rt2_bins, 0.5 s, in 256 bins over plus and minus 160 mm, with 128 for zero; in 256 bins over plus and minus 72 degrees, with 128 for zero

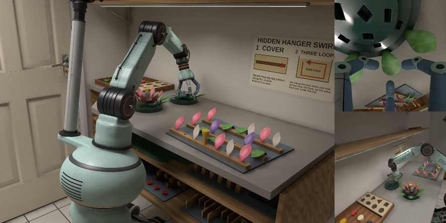R 539 11 60, -7 -36 -93, 13 -93 35, 49, tips 0 -32 133, 28 16 134, -28 16 133. Base. Camera -830 -818 499, 77 55 -32, 59 -81 2

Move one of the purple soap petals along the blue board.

0 122 122 147 128 129 129 197 128 138 127 120 123 127 135 123 127 128 128 128
